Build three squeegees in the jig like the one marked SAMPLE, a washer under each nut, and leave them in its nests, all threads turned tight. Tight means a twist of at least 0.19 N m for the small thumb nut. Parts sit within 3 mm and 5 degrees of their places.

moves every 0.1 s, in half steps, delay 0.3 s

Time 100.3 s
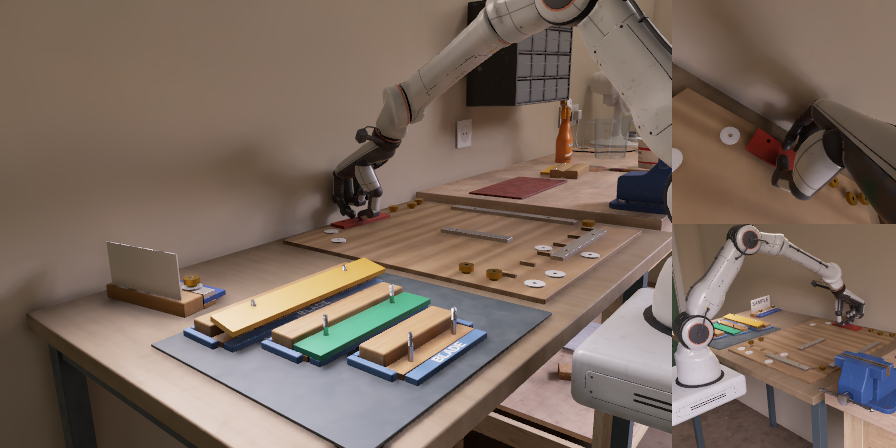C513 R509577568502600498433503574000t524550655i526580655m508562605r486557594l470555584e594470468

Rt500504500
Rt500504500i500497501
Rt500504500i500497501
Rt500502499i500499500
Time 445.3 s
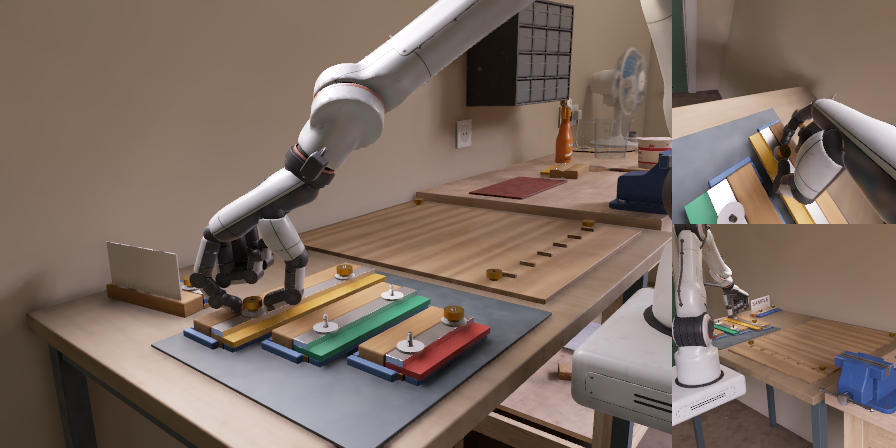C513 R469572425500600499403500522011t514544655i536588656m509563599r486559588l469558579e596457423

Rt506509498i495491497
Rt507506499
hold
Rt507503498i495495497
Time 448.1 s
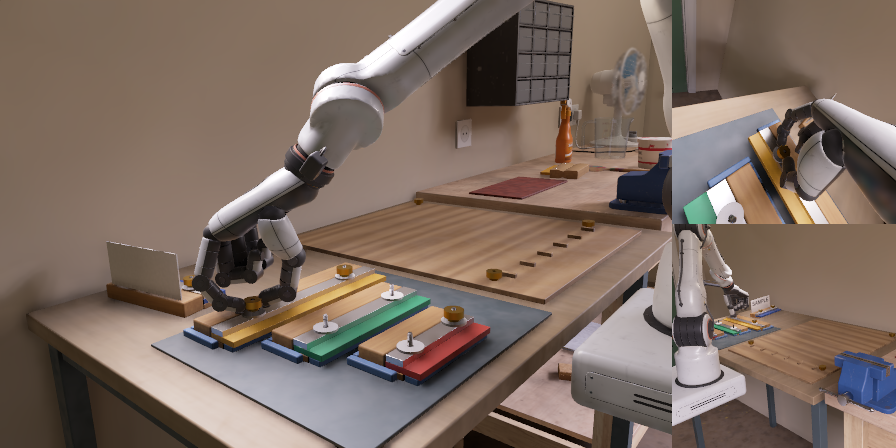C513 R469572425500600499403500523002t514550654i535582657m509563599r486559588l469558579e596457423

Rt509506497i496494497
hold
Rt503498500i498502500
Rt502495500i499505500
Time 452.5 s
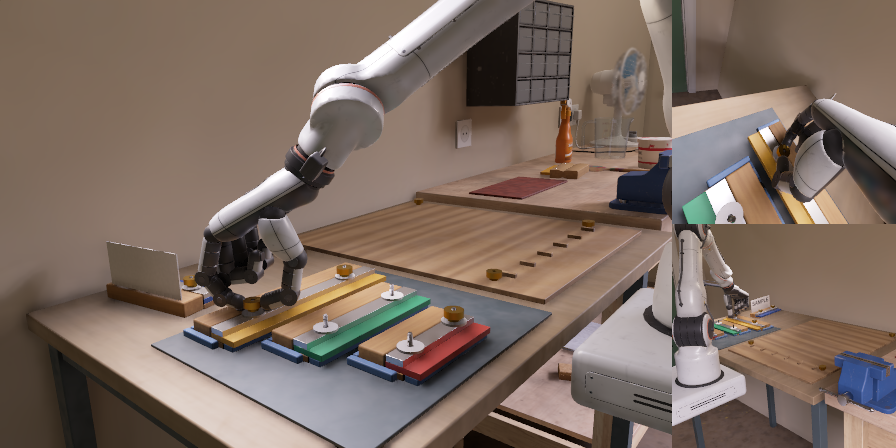C513 R469572426500600499403500523008t524546655i526586656m509563599r486559588l469558579e596457423

Rt492499500i507501500
Rt487503500i512497500
Rt485506500i513494500
Rt491507500i508494500
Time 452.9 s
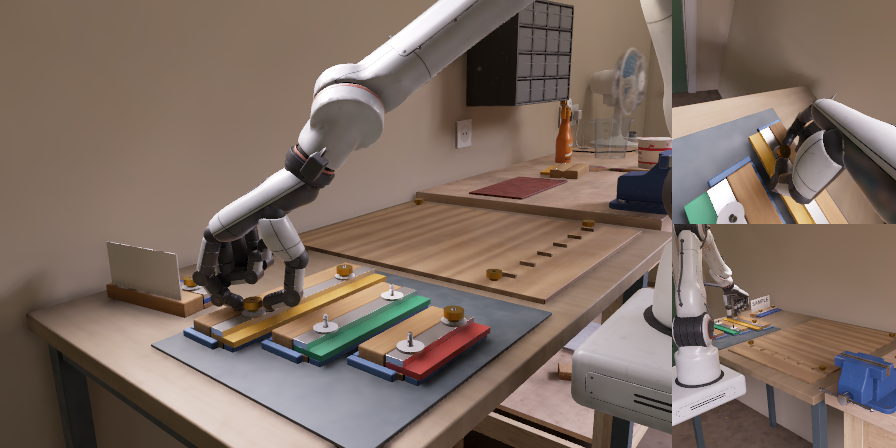C513 R469572425500600499403500522013t522542654i528589656m509563599r486559588l469558579e596457423

Rt498508499i501493499
Rt504509499i496492498
Rt507509498i495491497
Rt507505499i496493497
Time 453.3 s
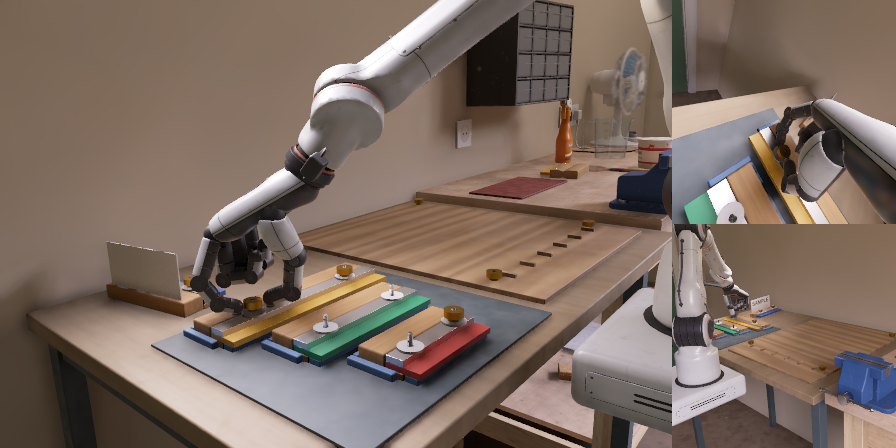C513 R469572425500600499403500522002t508549654i541582656m509563599r486559588l469558579e596457423

Rt507503499i496494497
Rt507503498i494495497
Rt508503498i493496497
Rt509503497i493496496
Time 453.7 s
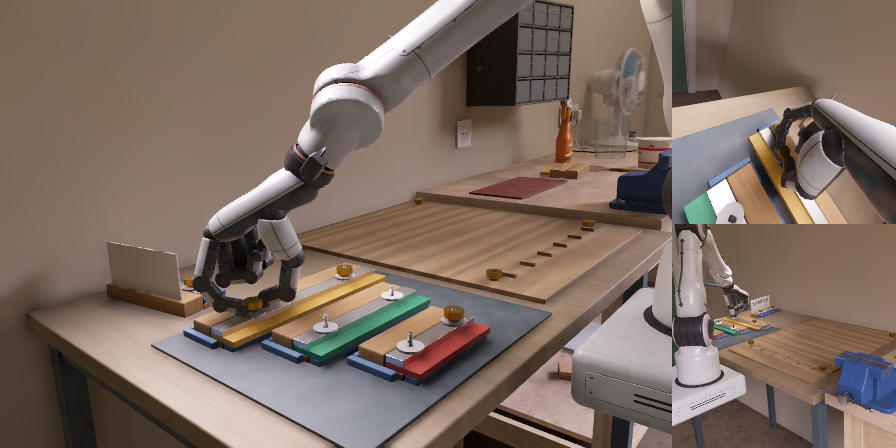C513 R469572425500600500403500523000t511552654i539580656m509563599r486559588l469558579e596457423

Rt510504497i494495496
Rt509505497i494494496
Rt509506497i495494497
hold
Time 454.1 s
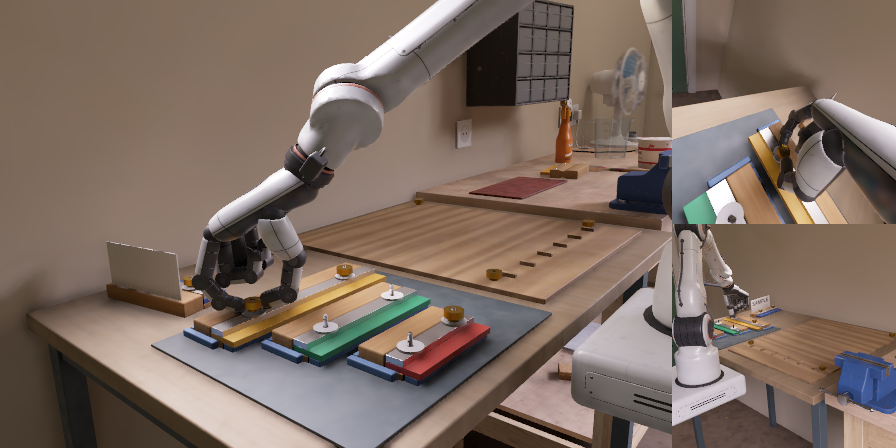C513 R469573425500600499403500523005t518548654i532584656m509563599r486559588l469558579e596457423

Rt503498500i498501500
Rt501496500i499504500
Rt500495500i500504500
Rt495498500i505502500
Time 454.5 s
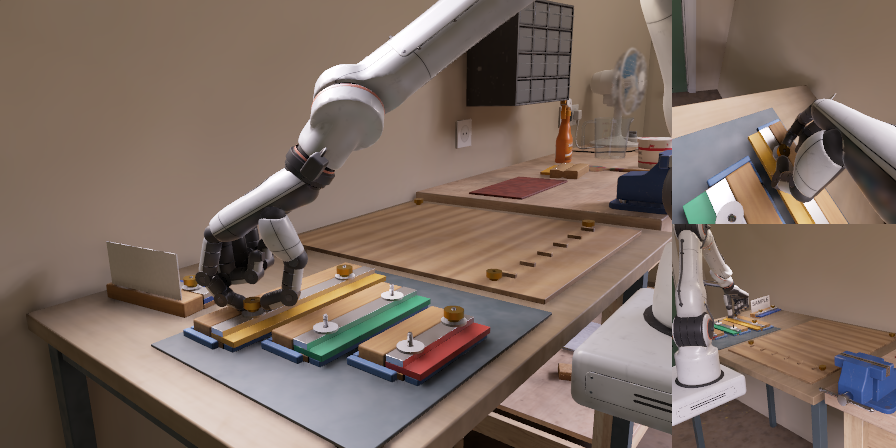C513 R469573426500600499403500523008t524546654i526585656m509563599r486559588l469558579e596457423

Rt490501500i511499500
Rt486505500i514495500
Rt488507500i511494500
Rt495507499i504493499
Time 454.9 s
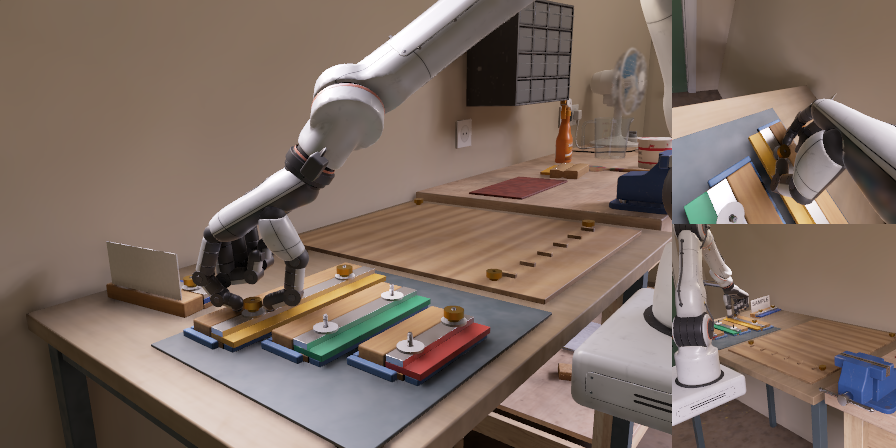C513 R469572425500600499403500522013t519542654i531589657m509563599r486559588l469558579e596457423

Rt502508499i498492498
Rt506509498i494491497
Rt507506499
Ri495495497
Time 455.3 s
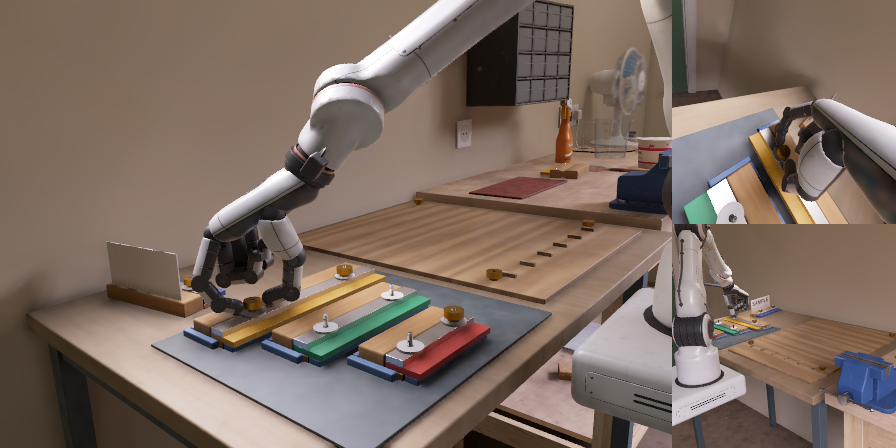C513 R469572425500600499403500522000t509551654i540581656m509563599r486559588l469558579e596457423

Rt506503499i495495497
Rt508503498i495496497
Rt509503497i494496496
Rt510504497i494496496
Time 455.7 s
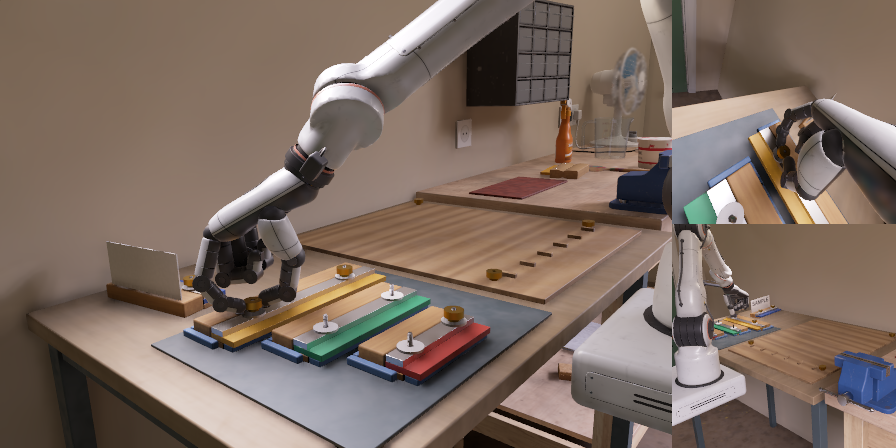C513 R469572425500600500403500522000t512551654i537581657m509563599r486559588l469558579e596457423

Rt510504497i494495496
Rt509506497i494494496
Rt508507497i496493497
Rt504499500i497500500
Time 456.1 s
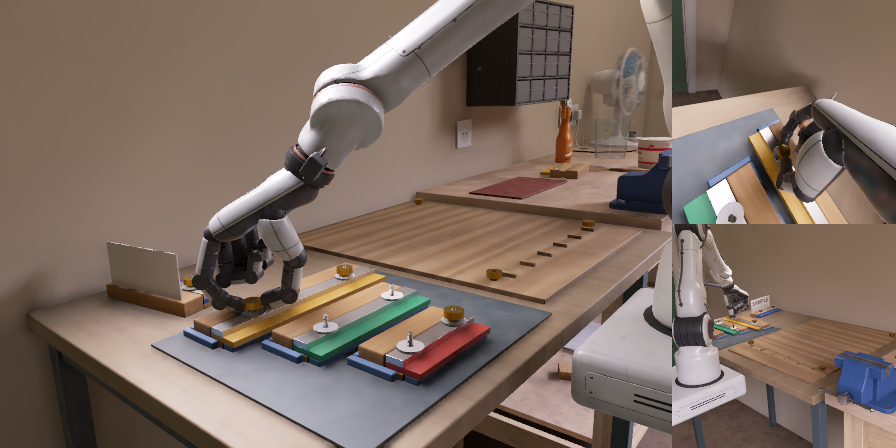C513 R469573425500600499403500523006t519547654i531585656m509563599r486559588l469558579e596457423

Rt502497500i499503500
Rt501496500i500505500
Rt498497499i503503499
Rt492500500i509500500
